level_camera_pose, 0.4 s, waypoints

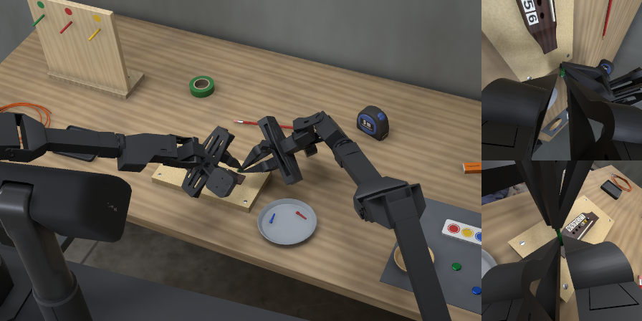R -85 1252 1173, -83 55 -3, -36 -50 79, 3. L -102 1230 1150, 59 72 36, 57 -69 45, 14. Camera 1314, -5 72 69, 100 8 0
R479813543417555497464450579003 L475808537559572536557431545014

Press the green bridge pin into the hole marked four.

R479813543417555497464450579000 L474808538560572535557431545014
